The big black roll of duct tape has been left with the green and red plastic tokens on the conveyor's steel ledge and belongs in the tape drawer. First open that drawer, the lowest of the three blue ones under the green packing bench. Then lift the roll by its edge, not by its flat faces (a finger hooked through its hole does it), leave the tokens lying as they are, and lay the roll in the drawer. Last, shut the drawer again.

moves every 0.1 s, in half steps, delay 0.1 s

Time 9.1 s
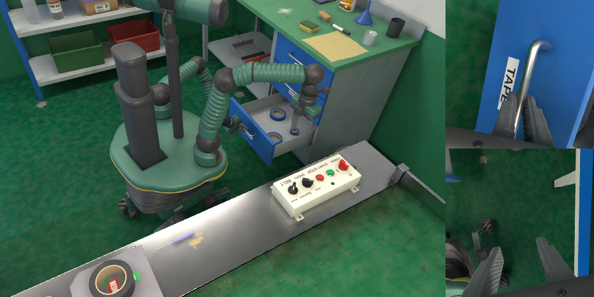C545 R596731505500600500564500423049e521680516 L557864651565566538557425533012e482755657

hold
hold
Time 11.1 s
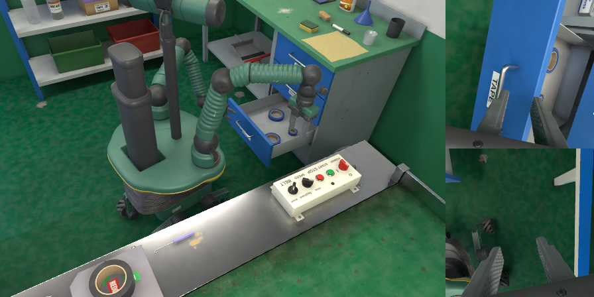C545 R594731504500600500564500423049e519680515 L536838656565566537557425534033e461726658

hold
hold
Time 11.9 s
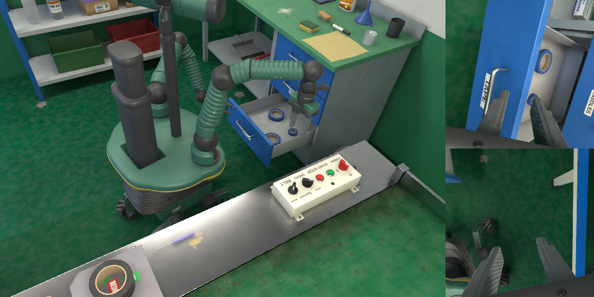C545 R594725504500600500564500423049e519674515 L535830657565566537557425534033e459718658

R499450499e503458503 L499450499e500452497
R499460499e501458501 L499458499e501462501
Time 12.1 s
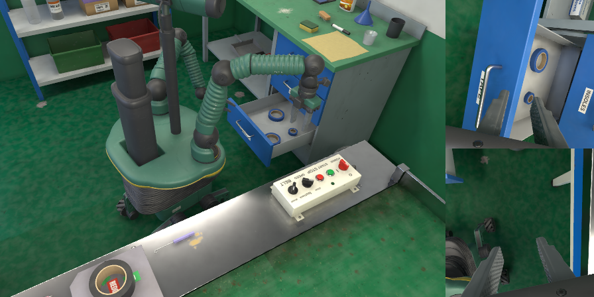C545 R594720504500600500564500423049e519672515 L535826657565566537557425534033e459715658

R500476500e499468499 L499476501e503480506
Re499486499
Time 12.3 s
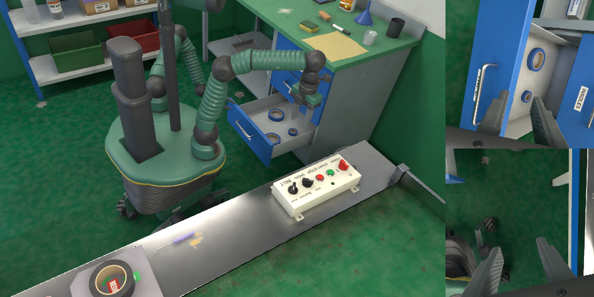C545 R595717504500600500564500423049e519668516 L535822657565566537557425534033e459711658

L500498500
L499496499
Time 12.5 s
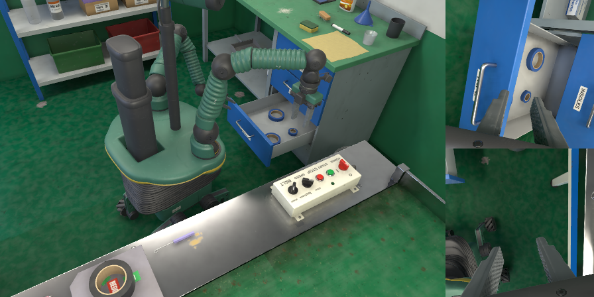C545 R595717504500600500564500423049e519665515 L535822657565566537557425534033e460710658

hold
hold
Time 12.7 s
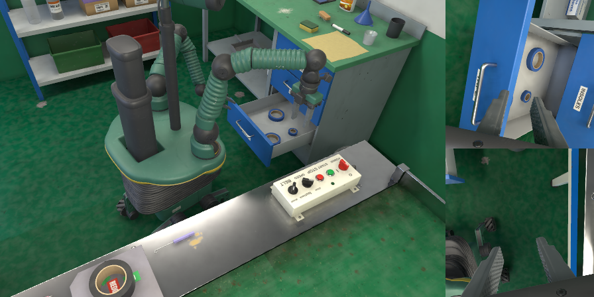C545 R595717504500600500564500423049e519666515 L535822657565566537557425534033e460710658

B499499497
B495497490
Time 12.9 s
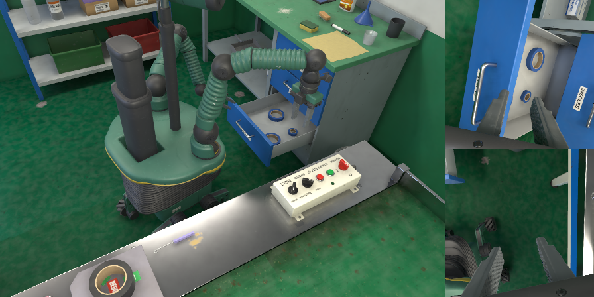C545 R594717503500600500563500423049e519666515 L535822657565566537557425534033e460710658

R497498497 B489495480
B484493470
